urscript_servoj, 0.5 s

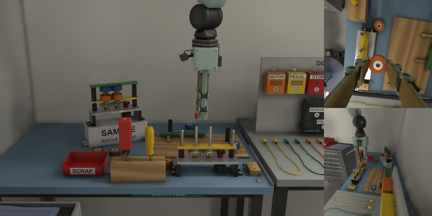R joints -10 44 112 -1 22 -50, 743 124 190, 2 0 -100, 87 -49 2, 47. Torso joints 328. Camera -236 840 563, 84 -47 -29, -49 -87 0
servoj([-0.1756, 0.7728, 1.9536, -0.0173, 0.3924, -0.8661])
rq_move(186)
set_torso([0.328])

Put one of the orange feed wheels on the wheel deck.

servoj([-0.1964, 0.7382, 2.0792, -0.0103, 0.3239, -0.8526])
rq_move(200)
